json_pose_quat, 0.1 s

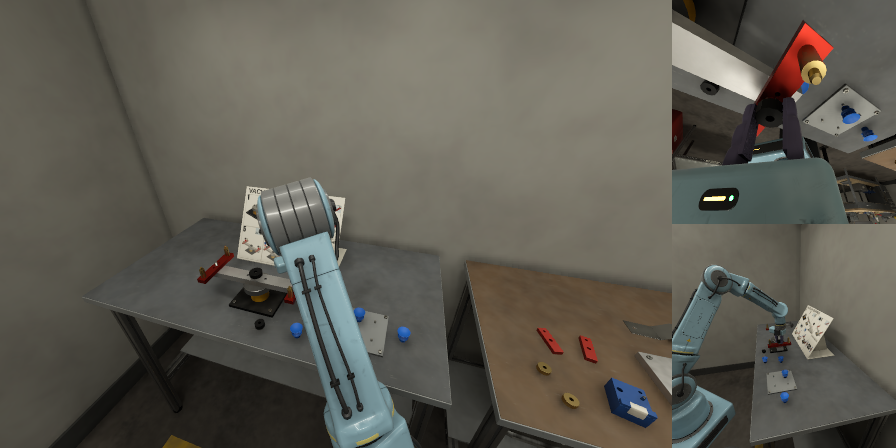R 556 -170 127, 0 0 -100, -17 -99 0, 28. Base. Camera 11 129 664, 68 -54 -50, -62 -79 0
{"arm": {"position": [0.556, -0.170, 0.127], "rotation": [0.001, -0.997, 0.083, 0.002], "gripper": 0.028}, "base": [0.000, 0.000, 0.000]}

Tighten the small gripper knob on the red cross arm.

{"arm": {"position": [0.556, -0.170, 0.126], "rotation": [-0.002, -0.997, 0.083, 0.004], "gripper": 0.044}}
